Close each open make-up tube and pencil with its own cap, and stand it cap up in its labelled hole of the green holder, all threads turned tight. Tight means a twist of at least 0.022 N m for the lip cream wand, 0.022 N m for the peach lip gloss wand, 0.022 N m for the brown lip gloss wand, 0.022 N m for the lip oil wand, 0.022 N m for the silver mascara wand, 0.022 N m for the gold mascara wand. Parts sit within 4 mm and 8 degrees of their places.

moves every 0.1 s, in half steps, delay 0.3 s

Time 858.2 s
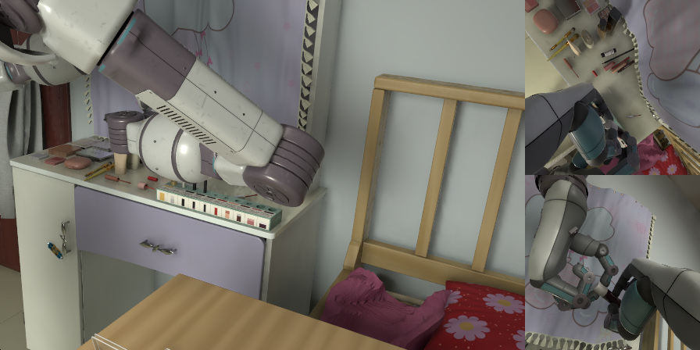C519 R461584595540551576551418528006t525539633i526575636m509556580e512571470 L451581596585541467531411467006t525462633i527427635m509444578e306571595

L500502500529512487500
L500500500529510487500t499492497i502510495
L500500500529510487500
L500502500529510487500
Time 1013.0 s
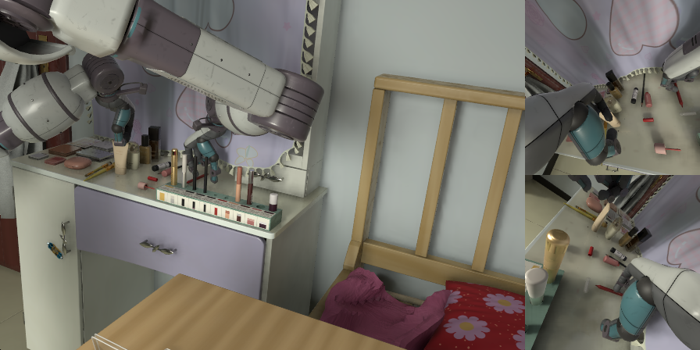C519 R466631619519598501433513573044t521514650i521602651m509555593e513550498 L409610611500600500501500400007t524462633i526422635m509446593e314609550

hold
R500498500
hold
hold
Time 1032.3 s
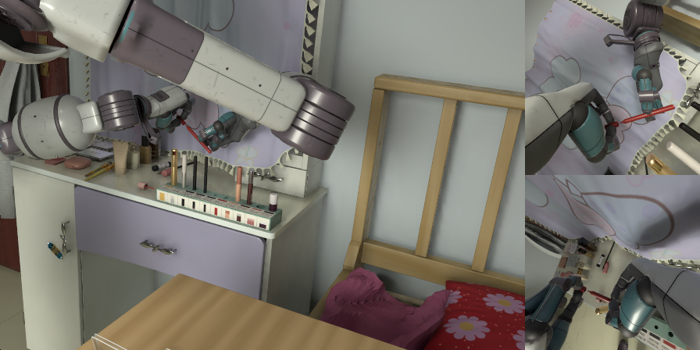C519 R464599595414543473506561579000t524545633i527568635m509556579e523550474 L449588606514562577445570454000t525455633i527429636m509444578e315602563

L507506495
L507506495
L507506497
L509506496
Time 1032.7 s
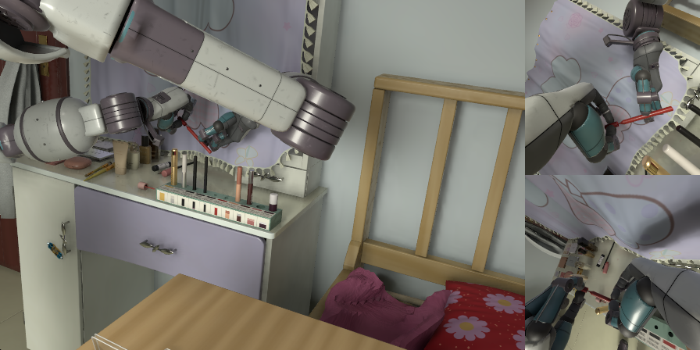C519 R464599595414543473506561579000t524545633i527568635m509556579e523550474 L450589606514562577446570453000t525455633i527429636m509444578e317603562

L508506494
L508506494
L507506495
L507506495
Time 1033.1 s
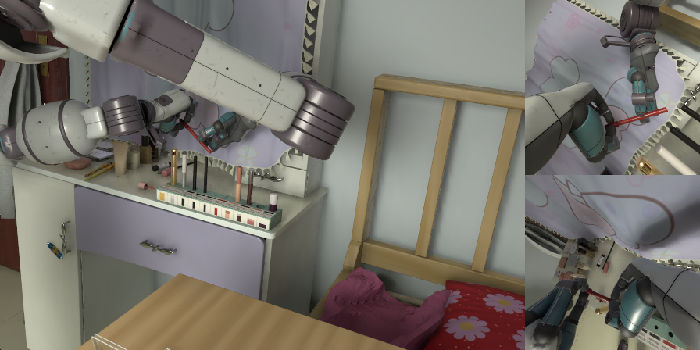C519 R464599595414543473506561579000t524545633i527568635m509556579e523550474 L452590604514562577446570453000t525455633i527429636m509444578e318604561

L507504495e505498502
L505504496
L504502498
hold
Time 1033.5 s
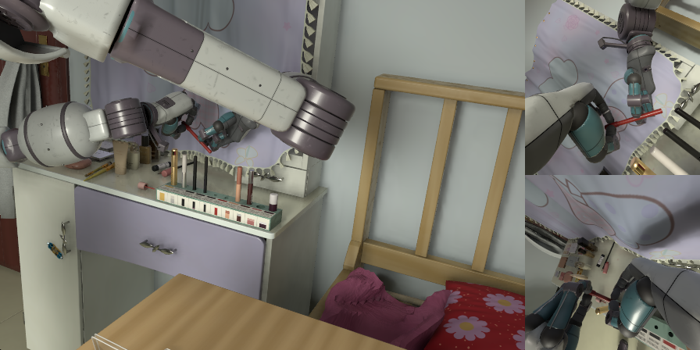C519 R464599595414543473506561579000t525545633i527568635m509556579e523550474 L453592603514562577446570453000t525455633i527429636m509444578e320604560

hold
hold
Lt501497499i501505498
L502502499501502502500t501500500i500501500
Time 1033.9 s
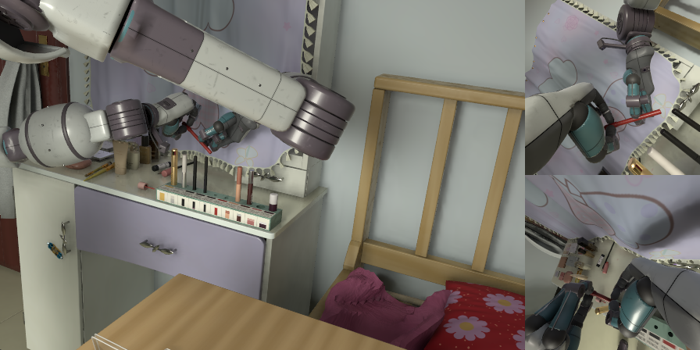C519 R464599595414543473506561579000t524545633i527568635m509556579e523550474 L454592603514562577446570453000t524455633i527430635m509444578e320604560

L502502499500502500500t500501500i500499500
L500500500499500498500t500501500
L500500500499498498500t500501500i500498500
Ri502492496 Lt500502500i500498500
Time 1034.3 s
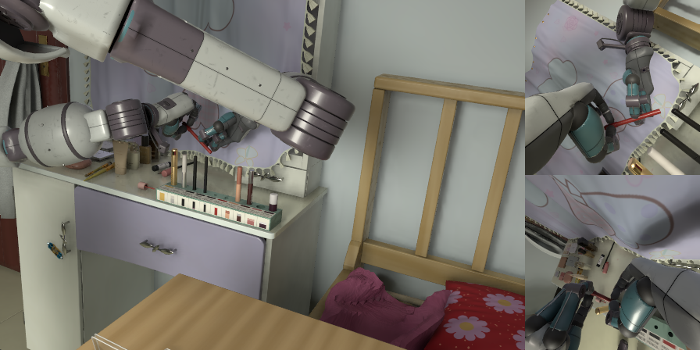C519 R464599595414543473506561579000t524545633i527568635m509556579e523550474 L454592603514562577446570454000t524455633i528429636m509444578e320604560

Lt500505500i499495500m500500501
Lt500509500i499491499m500501506
L498494495t500509501i498491499m500500507
L497490488m500500507
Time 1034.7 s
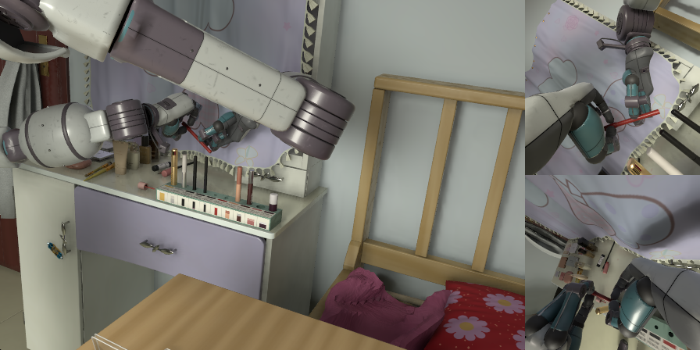C519 R464599595414543473506561579000t524545633i528568635m509556579e523550474 L454592603514562577447570453001t524457633i527427636m509444578e320604560

L495484483497502497500t500502500m500500507
L493482484491504491500m500501506
R499502503 L487482495480510478500m500501506e467496504
R497502503503500501500 L482488508468516468500e444490507
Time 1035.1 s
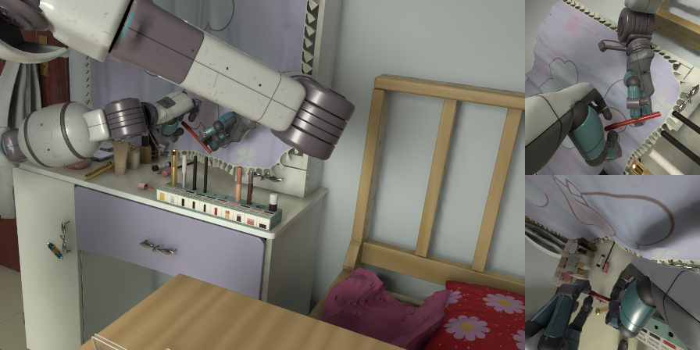C519 R464599595414543473506561579000t524545633i528568635m509556579e523550474 L454591602514562577447570453014t524466634i526418635m509445585e320604559

R493502510508498503500 L478488519456520460500e426484511
R489500514513498505500 L478488520447522455500e421480509
R487502515514498507500 L480490520442524453500e419474514
R489504514511500506500 L483496521439524457500e420470518
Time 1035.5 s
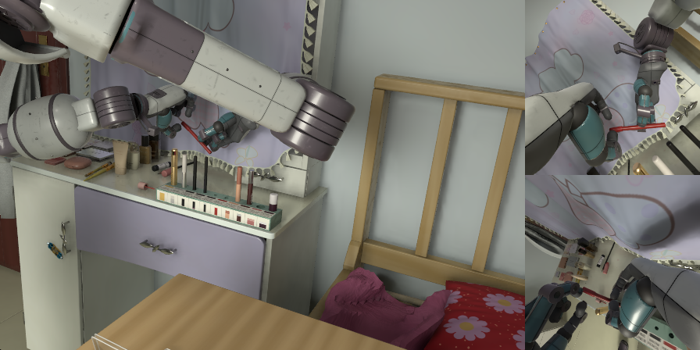C519 R464600595414543474505560580000t524545633i528568635m509556579e523550474 L452588600531570565454570446014t524466633i526417635m509446593e314604560

R491502510509500505500 L486498522438524460500e427464524
R495498509508500503500 L486498524435524463500e432456530
L488502523433524468500e435444542
L491504524433526473500e442434552
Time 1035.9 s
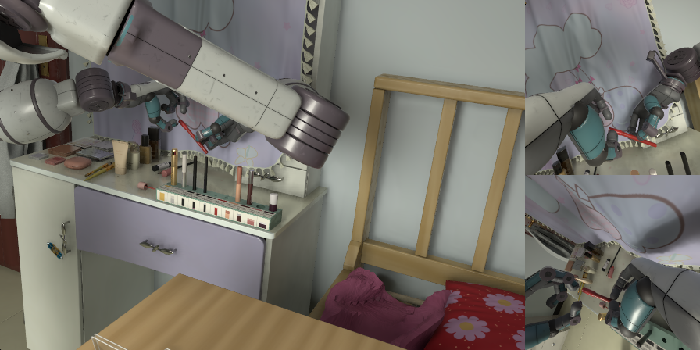C519 R461600598412542476502554584000t524545633i528568635m509556579e521554474 L450587602557575533463559428014t524466633i526417635m509446593e299599562

R500500500 L493506523437526476500e449424562
L495510522441524480500e458418567
L496508519455518487500e472428560
L498504514470512491500e485444544
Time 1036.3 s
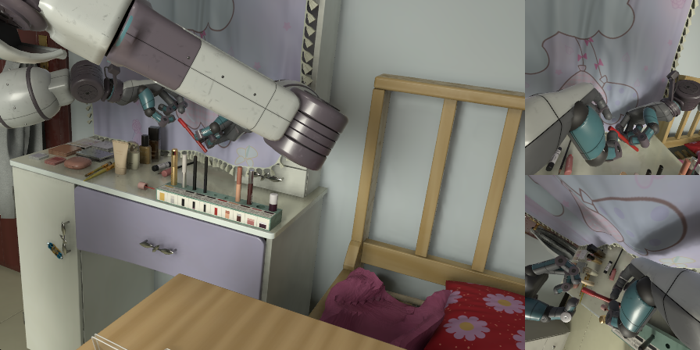C519 R461599599412541477502551586000t524545633i528568635m509556579e521555474 L448586605576562484459528413014t524466633i526417635m509446593e287589570

L498506505
L501502502
L500502500500502500500
hold
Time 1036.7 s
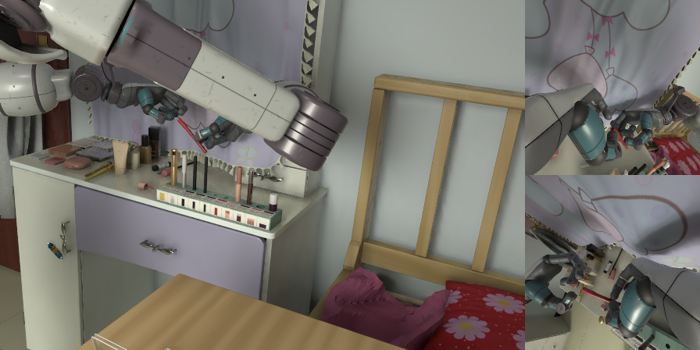C519 R460600599412541477501551586000t524545633i528568635m509556579e521555474 L448587607578547460451507413014t524466633i526417635m509446593e281576581

hold
hold
L503504497501498502500
L508508492503498501500
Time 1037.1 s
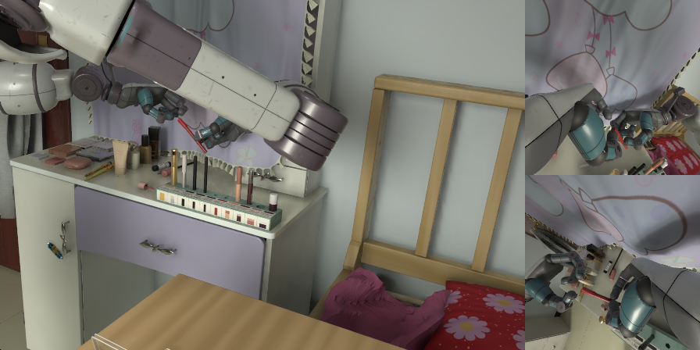C519 R461600599412541477502551586000t524545633i528568635m509556579e521555474 L448587607578547459450507413014t524466633i526417635m509446593e280574582

L514514487503498501500
L520520487503498501500
L526526484
L529526483
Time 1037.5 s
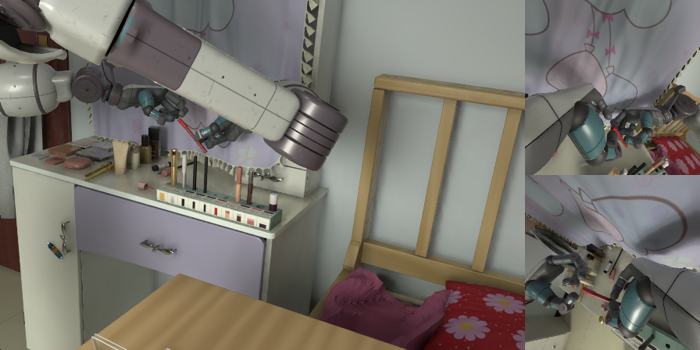C519 R460600599412541477502551586000t524545633i528568635m509556579e521555474 L448588606578548460451507413014t524466633i526417635m509446593e281575581

L528524483
L526522484
L517520490
L513512494
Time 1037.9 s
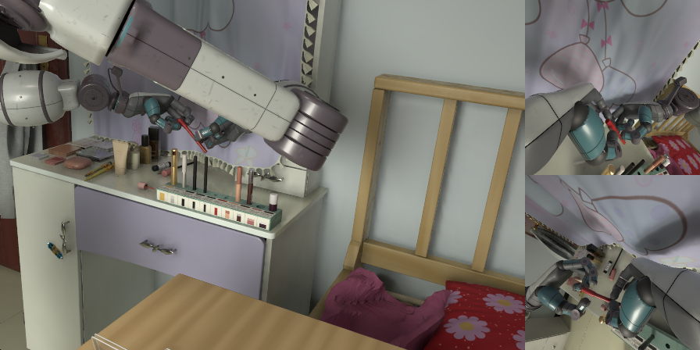C519 R461600599412541477502551586000t524545633i528568635m509556579e521555474 L454593603578548461452508413014t524466633i526417635m509446593e286581578

hold
hold
L499500498
hold
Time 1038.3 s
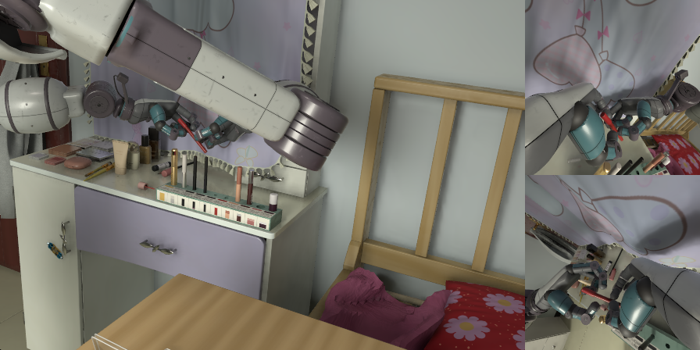C519 R461600599412541477502551586000t524545633i528568635m509556579e521555474 L457596601578548461452508413014t524466633i526417635m509446593e290585576

hold
Lt500497500i500503500
Lt500495500i500504500
Li500504500
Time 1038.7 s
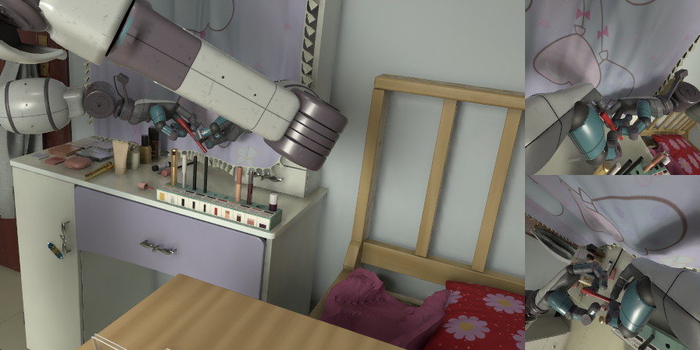C519 R461600599412541477502551586000t524545633i528568635m509556579e521555474 L457596601578548461452508413014t524466633i526417635m509446593e290586576

Li500504500
Li500504500
Lt500499500i500504500
Lt500498500i500505500
Lt500497500i500505500
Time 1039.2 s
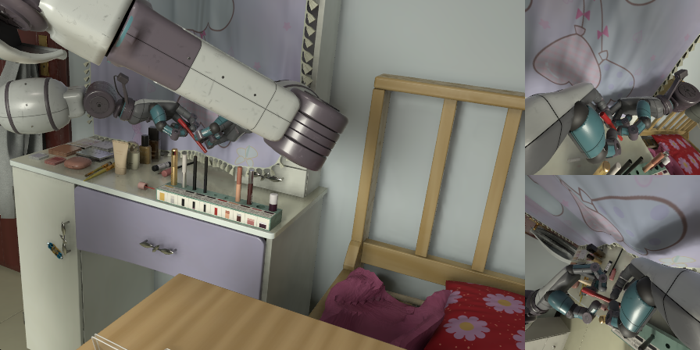C519 R461600599412541477502551586000t524545633i528568635m509556579e521555474 L457596601578548461452508413007t524461633i526422635m509446593e290586576

Lt500496500i500505500
Lt500496500i500505500
Rt502508496i500493496 Lt500496500i500499500
Lt500496500i500499500
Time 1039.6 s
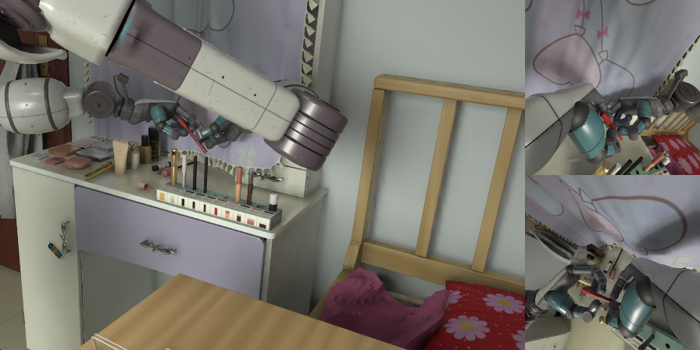C519 R461600599412541477502551586000t524545633i528568635m509556579e521555474 L457596601578548461452508413002t524460633i527427635m509446593e290585576

Lt500499499i500503499
Lt501497498i501508497m500500497
Lt501495496i502511495m500501496
Lt502493496
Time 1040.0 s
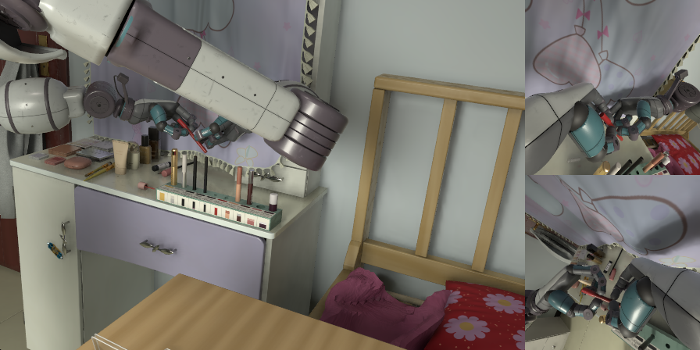C519 R461600599412541477501551586000t525545633i527568635m509556579e521555474 L457596601578548461452508413000t524455633i527428636m509446593e290585576

Lt501492496i502509496m500500496
Lm500500496
Lt501492497m500500496
Lm500500496
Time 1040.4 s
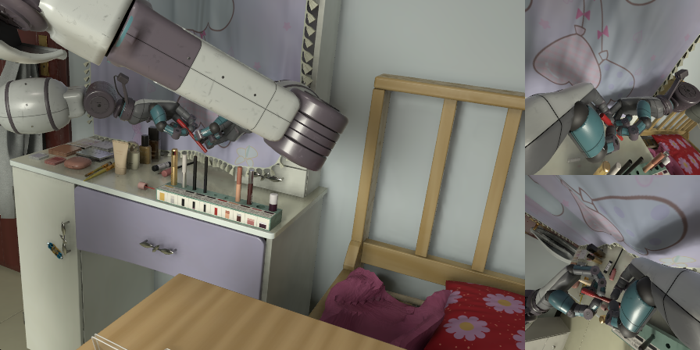C519 R460600599412541477501551586000t525545633i527568635m509556579e521555474 L457596601578548461452508413000t524455632i527431635m509446590e290585576

hold
Rt501506497i501495497 L500500500m500500496
R500500500498500501500t500502499i500498499
Rt500499500i500501500 Lm500499497
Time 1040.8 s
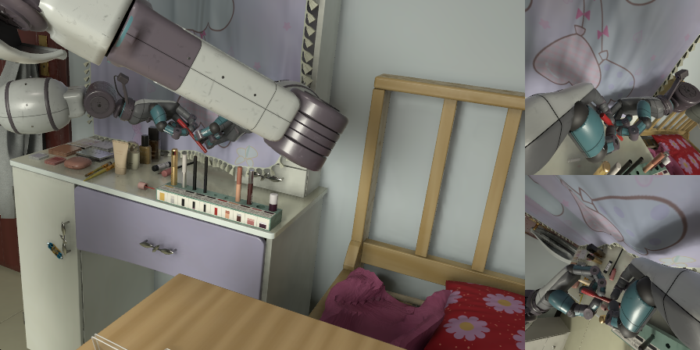C519 R460600599412541477501551586000t525545633i527568635m509556579e521555474 L457596601578548461452508413000t524455633i528431635m509446585e290586576

hold
Rt500499500i500502500
Rt500498500 Lm500499498
Rt500496500i499503500
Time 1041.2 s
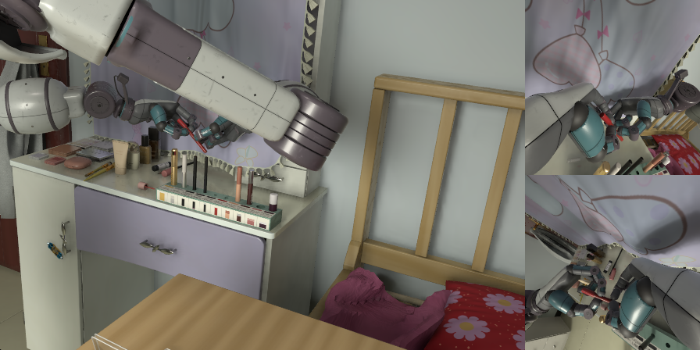C519 R460600599412541477501551586000t524545633i527568635m509556579e521555474 L457596601578548461452508413000t524455633i528432635m509446581e290586576

Rt500493500i499508500m500499504
R500500500502500499500t500491500i499511500m500498508
R507498501t500491501i499511500m500498509
R514494502t500495500m500499509
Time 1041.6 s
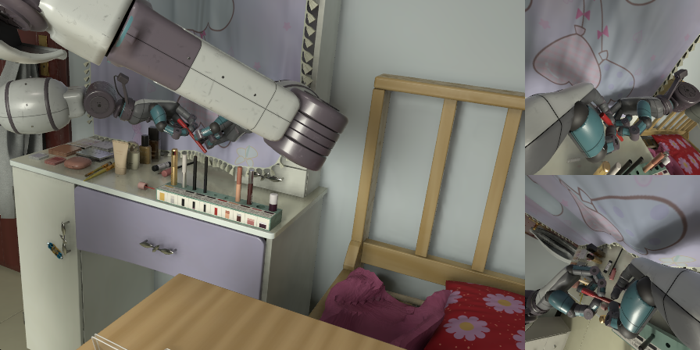C519 R460600599412541477501551586000t524542633i527570635m509556579e521555474 L457596601578548461452508413000t524455633i528432635m509444579e290585576

R523490503t500499500m500500506
R529488500m500501504 L502500499
R538490483e512484484 L509500491503500507500
R546492460m500500501 L520502480509500516500
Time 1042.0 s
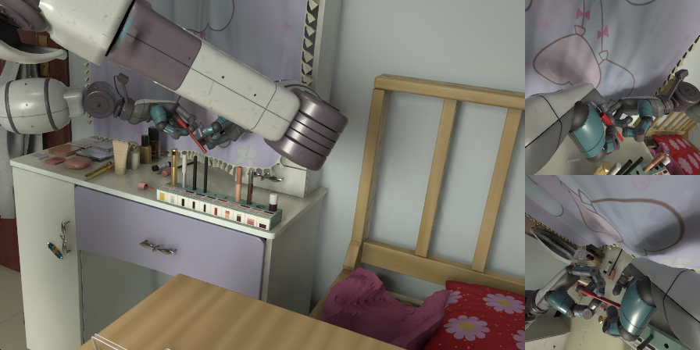C519 R461599599412541477501551586014t524533634i526581635m509554587e521555474 L457596601578548461452508413000t524455633i528432635m509444578e290585576

R559494435 L539500461517500529500
R568496417 L555504443524498544500
R576498409e524478415 L570500432529498555500e632508531
R578496409e522474416 L577504427531498561500e660494541
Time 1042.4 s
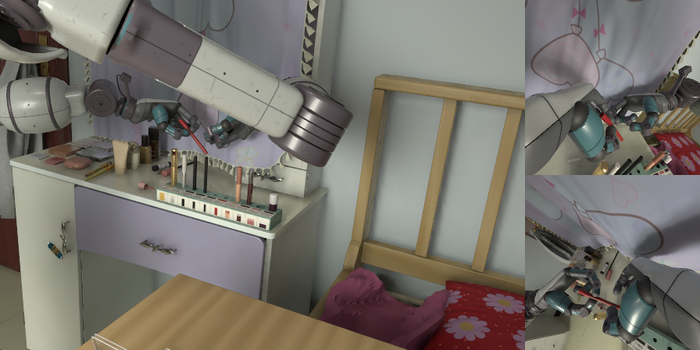C519 R469597596412541477502551586015t524533634i526583635m509554592e523552471 L459597600576553462451508413000t524455633i528432635m509444578e293586576

R578496409e518474418 L580506425532500562500e682480540
R576498409e514474419 L578510424532500562500e693474526
R575496408 L568518432530500557500e678470511
R575496408 L555528443526500548500e646474499
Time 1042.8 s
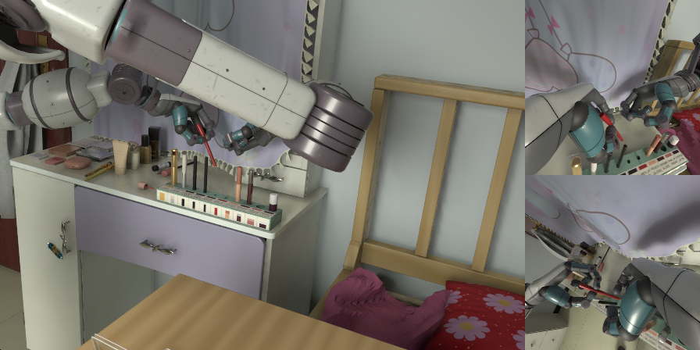C519 R483596579412542478502550586015t524533634i526583635m509554592e528548454 L470599588554580475450506414000t524455633i528432635m509444578e316588580

R573496413 L536538462516500532500
R564496423 L518540481510502517500
R546498445 L505534496
R528496465 L500522500501500502500
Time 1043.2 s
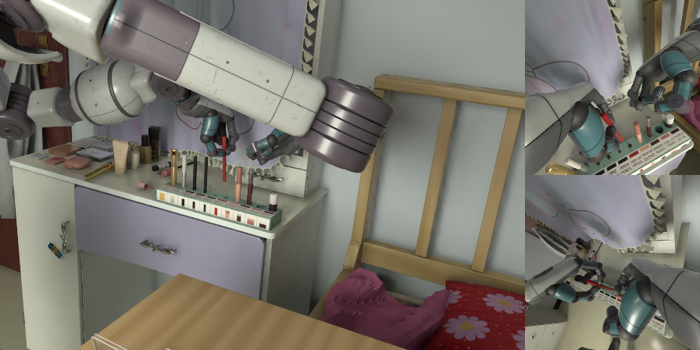C519 R499596560412541478502550586015t524533634i526583635m509554592e530543438 L482604575520598492448504415000t524455633i528432635m509444578e349584583

R512500484
hold
hold
hold
